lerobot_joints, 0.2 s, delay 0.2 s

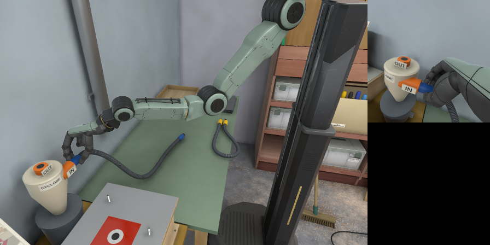R joints -33 36 65 -18 -51 49, 767 420 294, 23 35 -91, 97 -10 21, 22, tips 15 36 148, 31 76 149, 8 79 149, -13 52 68. Torso joints 831. Base. Camera 239 979 838, 18 -84 -52, -98 -21 -1
{"j1.pos": -33.1, "j2.pos": 36.1, "j3.pos": 65.5, "j4.pos": -17.8, "j5.pos": -51.3, "j6.pos": 48.9, "grip.pos": 19, "thumb_x.pos": 15.5, "thumb_y.pos": 36.4, "thumb_z.pos": 147.8, "index_x.pos": 30.6, "index_y.pos": 76.1, "index_z.pos": 149.4, "middle_x.pos": 8.0, "middle_y.pos": 78.6, "middle_z.pos": 149.3, "ring_x.pos": -13.4, "ring_y.pos": 52.2, "ring_z.pos": 67.7, "t1.pos": 831.1, "forward.pos": 0.0, "left.pos": 0.0, "turn_left.pos": 0.0}

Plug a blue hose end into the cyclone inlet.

{"j1.pos": -32.9, "j2.pos": 35.7, "j3.pos": 66.1, "j4.pos": -17.5, "j5.pos": -51.4, "j6.pos": 48.5, "grip.pos": 6, "thumb_x.pos": 21.0, "thumb_y.pos": 65.4, "thumb_z.pos": 136.9, "index_x.pos": 28.5, "index_y.pos": 61.5, "index_z.pos": 144.6, "middle_x.pos": 7.2, "middle_y.pos": 63.6, "middle_z.pos": 143.3, "ring_x.pos": -13.4, "ring_y.pos": 52.3, "ring_z.pos": 67.7, "t1.pos": 831.1, "forward.pos": 0.0, "left.pos": 0.0, "turn_left.pos": 0.0}
